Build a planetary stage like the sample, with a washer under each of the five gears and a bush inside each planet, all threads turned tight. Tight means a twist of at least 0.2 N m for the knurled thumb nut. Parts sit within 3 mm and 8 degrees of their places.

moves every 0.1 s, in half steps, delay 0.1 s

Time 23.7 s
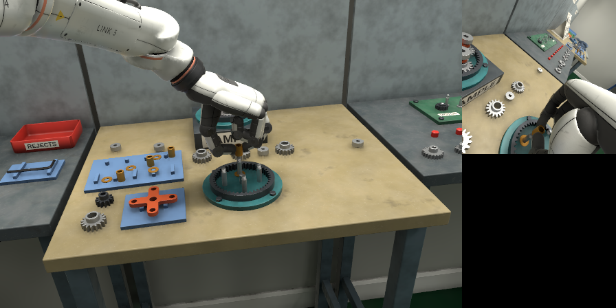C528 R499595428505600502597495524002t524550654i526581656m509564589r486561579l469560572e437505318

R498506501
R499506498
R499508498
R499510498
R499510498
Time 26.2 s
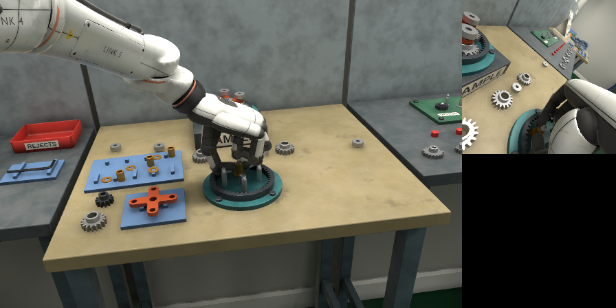C528 R499605428506600501597494524004t524548654i526583657m509564589r486561579l469560572e438507321

Rt500497500i499503500
Rt500496500i499505500m500499507r500499502l500500503
Rt500497500m500497510r500497509l501497507
Rm500497511r500498506l502495507
Rm499500509r500498509l501497507
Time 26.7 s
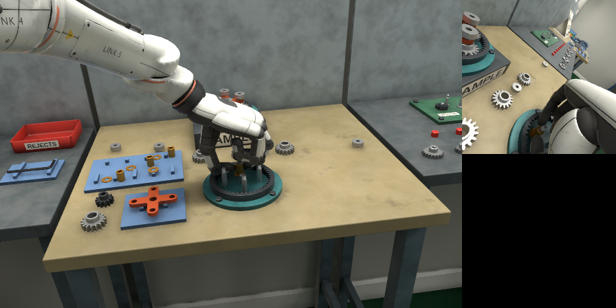C528 R499605428506600501597494524009t524544654i525588656m509561597r486559585l469558577e438507321

R499484498m499501506r500499507l500500504
R499462498m500500503l500500504
R492454502500490500500m500501502
R483466507498476501500m500501502r500500501
R474480511498466501500
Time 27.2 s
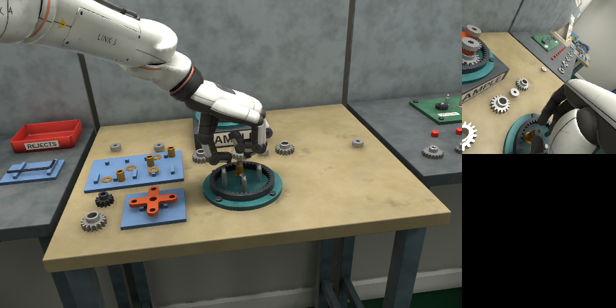C528 R498599429506600501595494530010t524544654i525589656m509561604r486558593l469556584e437506319

R469490515500464500500
R465496516501464502500
R465496516501464502500
R467498515501464502500
R466500518501464502500
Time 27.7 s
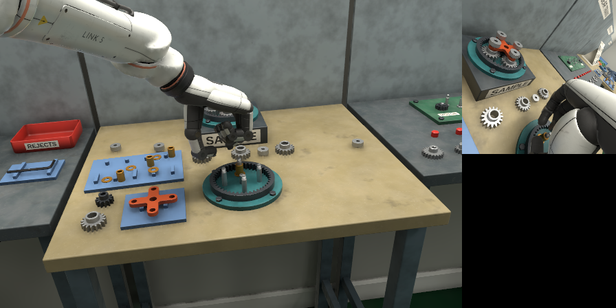C528 R489597433506600501580495560011t524544654i525589656m509562605r486557593l469555584e436504314

R465502516501464502500
R467504515501464502500
R467502515501464504500
R467502515501464504500
R467502515502464501500
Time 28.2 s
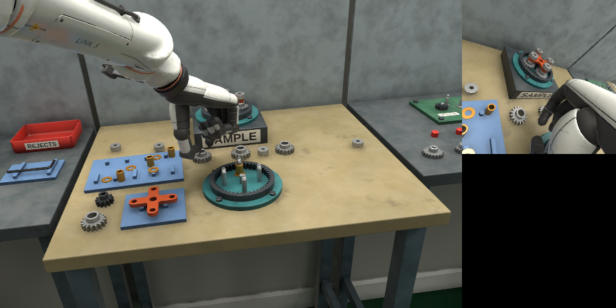C528 R479598438505600502555496583011t524544654i525589656m509562605r486557593l469555584e435503312

R467502517501464502500
R467502517501464504500
R467502517501464504500
R467504515501464504500
R465504516501464504500
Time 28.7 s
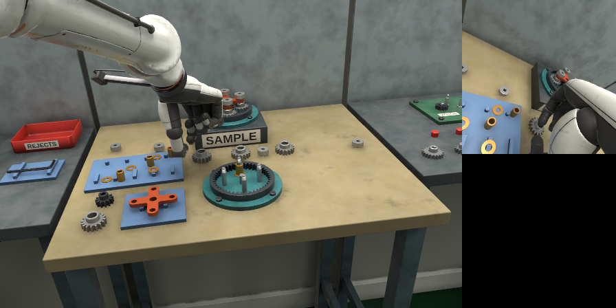C528 R470598443504600503524496597011t524544654i525589656m509562605r486557593l469555584e436504314

R466504518501464504500
R466502518501464504500
R465504516501464504500
R467506515501464504500
R467506517501464504500
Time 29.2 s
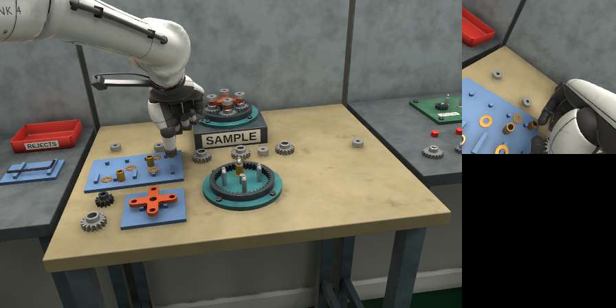C528 R461600448502600503490497599011t524544654i525589656m509562605r486557593l469555584e439506319

R469508517499464502500
R471514514499464502500
R474520511501466504500
R485518506501476504500
R494508502
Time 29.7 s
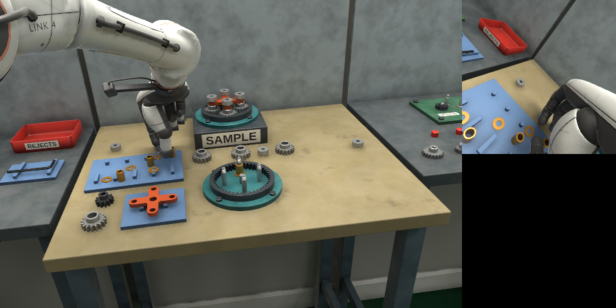C528 R453604453500600503458497591011t524544654i525589656m509562605r486557593l469555584e441511327

hold
R499498498501500502500
hold
hold
R497500497
R495504497
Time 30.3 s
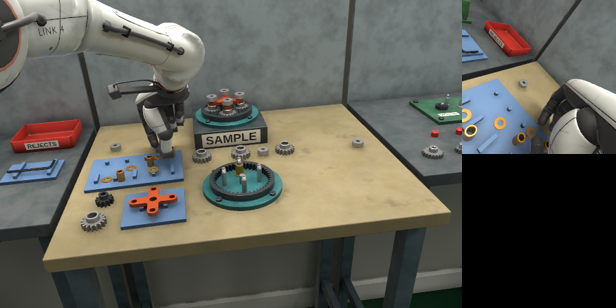C528 R453604453499600503456497590011t524544654i525589656m509562605r486557593l469555584e442513329

R493506498
R493508498
R496508499
R498508499
R499508498
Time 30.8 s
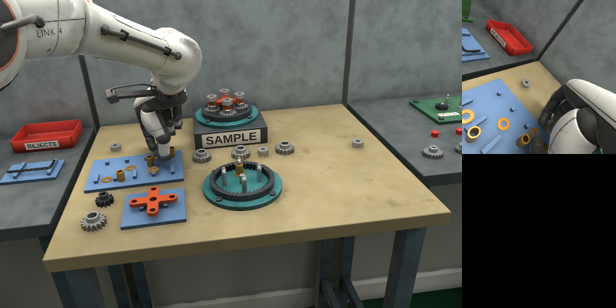C528 R451607453499600503456497590011t524544654i525589656m509562605r486557593l469555584e442513329

R499508498
R499506498
R499502498
hold
Rt501501501i500500501
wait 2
Rt500505500i500495500
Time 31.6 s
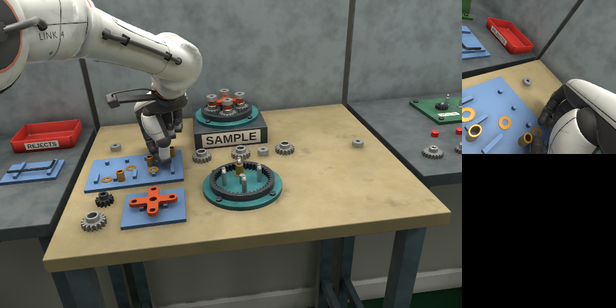C528 R451608453499600503456497590010t524544655i525589657m509562605r486557593l469555584e442513330

hold
Ri500495500
Rt500503500i500495500
hold
Rt500498499i500499499
Rt501501498i501496498m500500498r500500499l501500499
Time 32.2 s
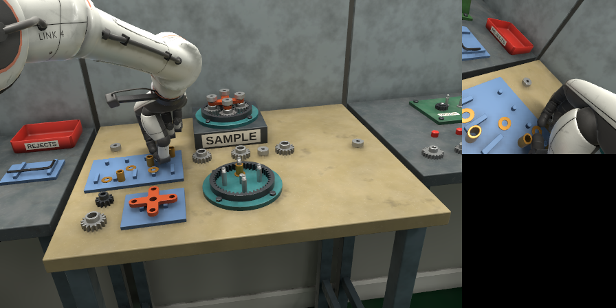C528 R451608453499600503456496590004t524549655i525585657m509562605r486557593l469555584e442513330

Rt501504497i501494497m500499495r500500496l501501496
Rt501507497i501492497
Rm500500495r500500496l501501496
R501484498m500500495r499500496l501501497
R501460498r499500496l501501497
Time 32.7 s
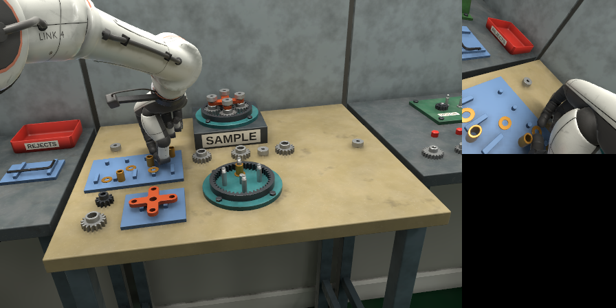C528 R451608453499600503456497590004t525548654i525584656m509561599r486557589l470557579e442513330

R522444483500492500500t500506498i501494497m500500496r500501496l500501497
R551446465500484500500t500503499i501496498m500500496r500501496l500501497
R575462450500478500500t500504499m500500496r500501496l500501497
R584480444498476501500m500501497l500501497
R591490440499476502500t501506498i501495498m500501497r499501497
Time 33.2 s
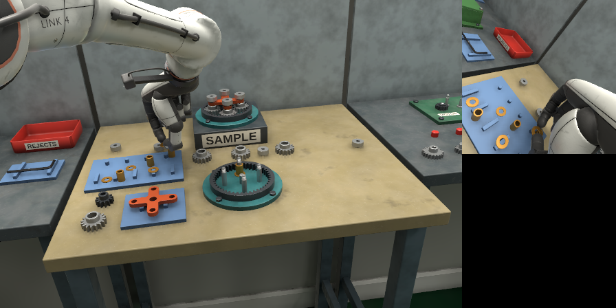C528 R461597447499600504447497585004t524548655i525584657m509561593r486558583l470558575e445511326

R591496440499476502500t501506497i501494497m500502498r499502498
R592496441498476501500t501507497i501493497m500502498
R591498440498476501500r500502499l500500499
R587502441498476501500r500502499
R585508441498478501500
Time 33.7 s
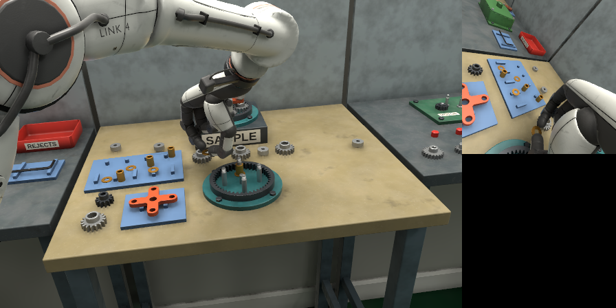C528 R485596431498600504429496570005t525548655i525584657m509564590r485560580l469559573e457514325

R564522455496482501500
R540534472496486501500
R518530489
Rt500506497i501494497m500500499r500500499
Rt500505498i501495498
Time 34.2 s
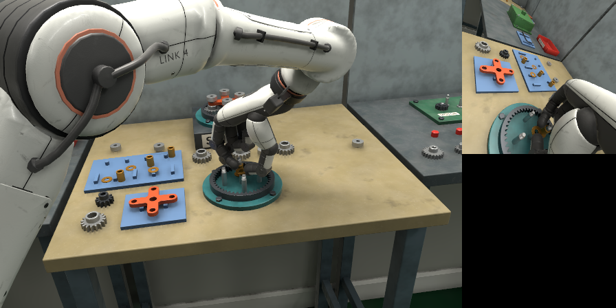C528 R500602421496600503420495559005t525548655i525584657m509564589r486561580l469559572e466521327

R497498497499500498500t500503498i501497498m500499500
Rm500499502r500499501l501500501
Rm500499503r500499502l501500502
R499498498t500503499
R499500498
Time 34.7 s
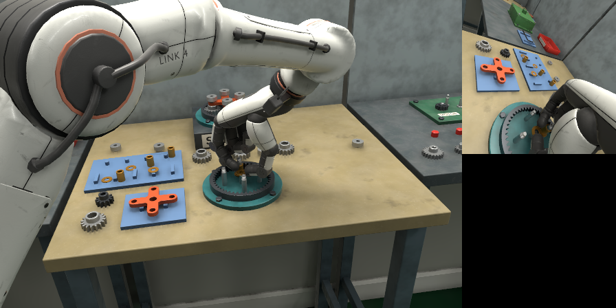C528 R500602421497600502420497559005t524548654i526584656m509563590r486560580l469559573e466520327

R499504498
R499508496
R499510496
R498510499
R499510498t501504499m500500501r500500501l501499501
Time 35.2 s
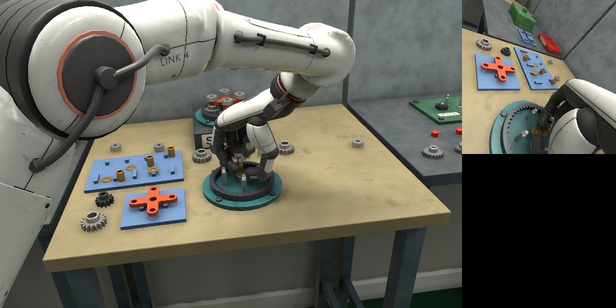C528 R500604421497600502420496560005t524548654i526584656m509563592r486560581l469559574e466521327

R499506496501498502500i500497499
hold
R499498498500500500500
hold
Rm500500501
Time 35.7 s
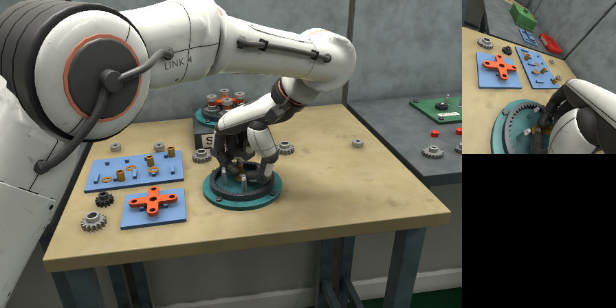C528 R500606421497600502419496559003t524549654i525584656m509563592r486560582l469558575e467521327

Rt500502499
Rt500501500i500499500
Rt500499500i500501500m500500499
hold
Rt500497500i500502500
Rt500497500i499503500
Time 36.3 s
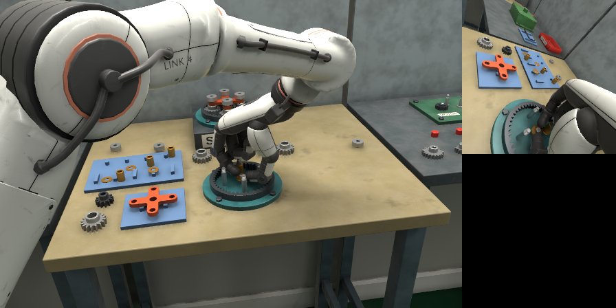C528 R500606421497600502419496559005t524548655i525585656m509563592r486560582l469558575e467521327

Rt500497500
Rt500498500i500502500m500499505r500499503l500499502
Rm500499508r500501505l500498505
Ri500501500m500500509r500498508l500499505
R498496499m500500504r500497505l500500504
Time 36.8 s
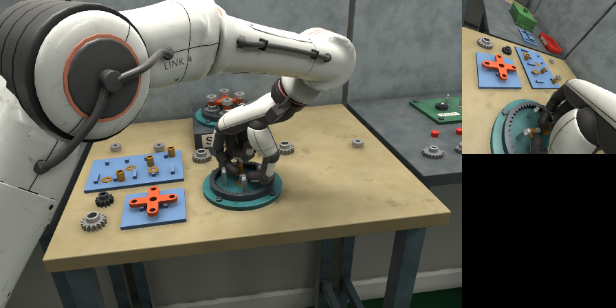C528 R500605421497600502419496559009t524545655i525588656m509562598r486560586l469556578e467521327

R498476499m500500504r500498504l501500502
R495454497500502500500m500500503l501500502
R469442500500514500500m500500503r500500502l501500502
R435450505499528498500m500500502r500500502l500500502
R407470509499536498500l500500502
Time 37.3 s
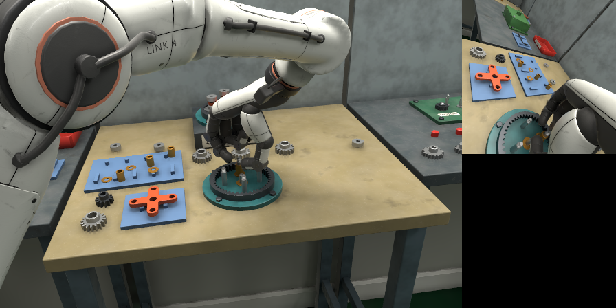C528 R496597421497600502424496565010t524544655i525589656m509562604r486557592l470556582e464518325

R397492510499538498500m500500501r500500501l500499502
R395506510500538500500
R393510511502536499500m500500501
R394512508502536499500
R393510509502538499500
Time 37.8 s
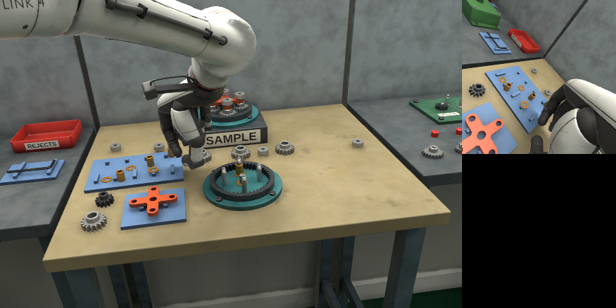C528 R468596425498600502451497587010t524545655i525589656m509561605r486557593l469555584e444504312

R395510510501536498500
R393512511501536498500
R403512510502534499500
R417512508502530499500
R429516507502524499500
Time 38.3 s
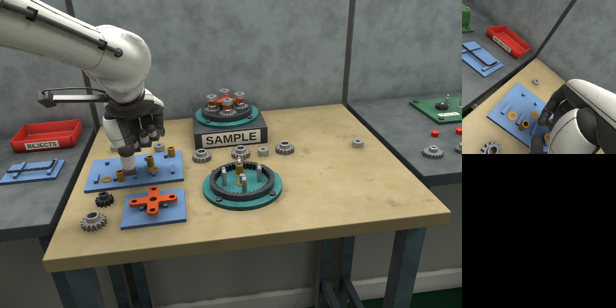C528 R439600428500600502486498599010t524545655i525589656m509561605r486557593l469555584e430499301

R443522505502520499500
R459524503502516499500
R479516500500510500500
hold
hold
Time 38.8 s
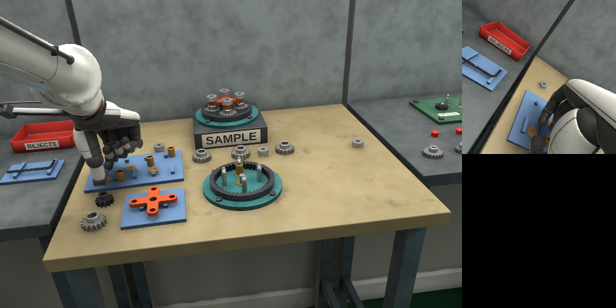C528 R430605429501600502498498600010t524545655i525589656m509561605r486557593l469555584e428499301

R500498500
R498500501
R496504501502500501500
R494506502
R494508502
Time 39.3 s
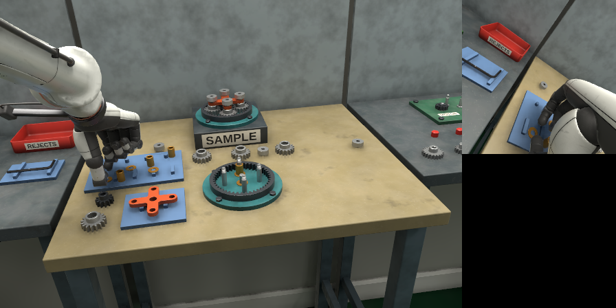C528 R429605430500600503498497600010t524545655i525589656m509561605r486557593l469555584e428499301

R498508501
R500510500
R501510498
R499508498
R499504498
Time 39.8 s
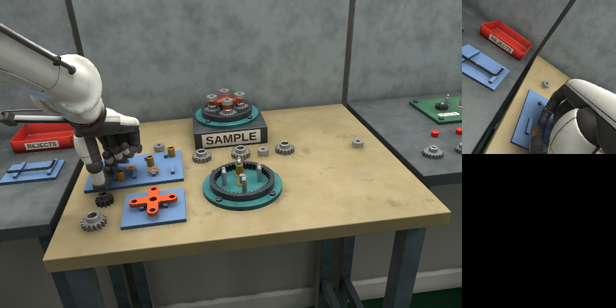C528 R429608430500600503498497600010t524545655i525589656m509561605r486557593l469555584e428500303

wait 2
Rt500504500i500496500
Rt500505500
Ri500495500
Rt500503500i501495500
R501500498t500498500i500499500
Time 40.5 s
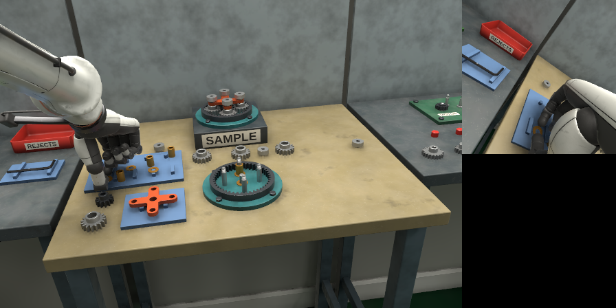C528 R429608430500600504498496600004t524549655i525586657m509561605r486557593l469555584e428500303

Rt500501499i500497499m500500499r500500499l501500499
Rt501504497i501495497m500500496r500500496l501501496
Rt501508497i501492497m500499495
R501494498m500500495r500500496l501501496
R501472498m500500495r500500496l501501497
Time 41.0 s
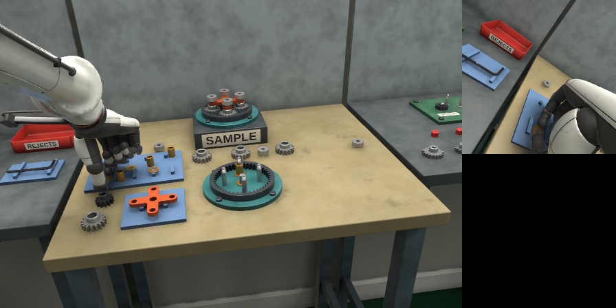C528 R429608430500600504498496600004t524548654i525585656m509561602r486557590l470556581e428500303

R510452499t500506497i501494497m500500495r500500496l501501497
R542446495t500505498i501495497m500500496r500501496l500501497
R572456490500498500500t501503499i501497498m500500496r499501496l500501497
R594472488m500501496r499501496l500501497
R603484488500498500500i501496498r499501497
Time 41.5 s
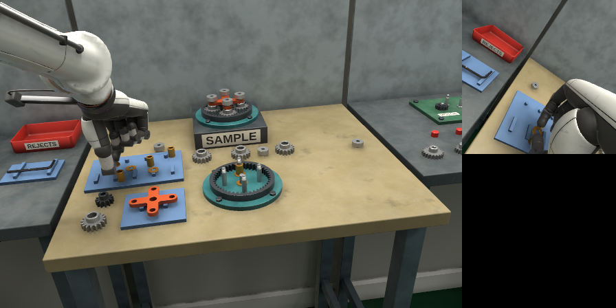C528 R437598429500600504497496600004t524548655i525585657m509561595r486558584l470558576e429499299

R603490488t500505498m500502498r500502498l500501498
R605492488i500495498m500502498r500502498
R604492486500498500500t500506497r500502498
R602492486t501507497i501493497m500501498l500500499
R602492486t501508497
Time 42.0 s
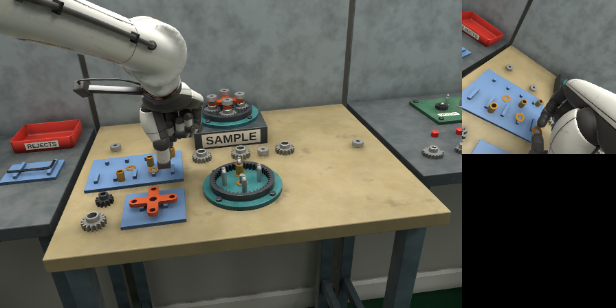C528 R465596426499600504495496600005t524548655i525585657m509564590r486560581l469559573e435499301

R602494486499500498500r499501499
R605492488499498498500
R603492488
R600496487
R588504488501500498500
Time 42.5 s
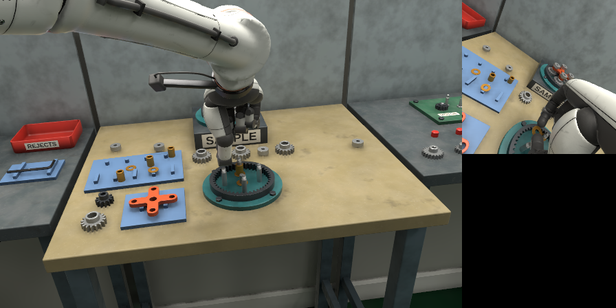C528 R496594423499600504494496600005t524548655i525585657m509564589r485561580l468559573e447503308

R564514491
R540518493
R518510497
R504502499500500500500
Rt500507497
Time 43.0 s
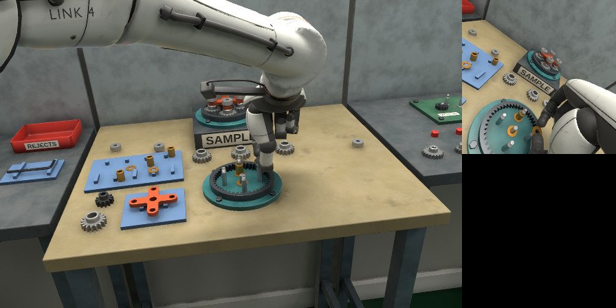C528 R509597421500600504494496600005t524548655i525585657m509564589r485561580l468559573e452506311

Rt500504498i501496498
R497498497499500498500m500499501
R495500497501500496500m500499502r500499501l501500501
R495502497501500496500m500499503r500499502l501499502
R495506497
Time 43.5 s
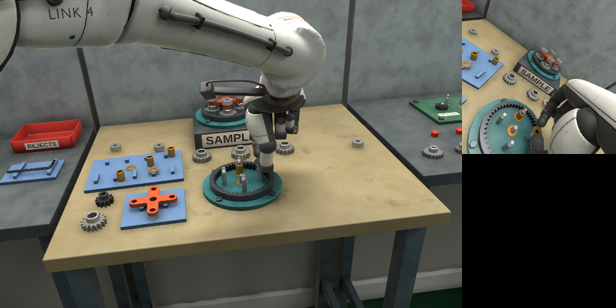C528 R509597421501600504494496600005t524548655i525585657m509563590r485560580l469559573e451505310

R498508499499500498500
R500510500
R498510499
R498510499
R499508498
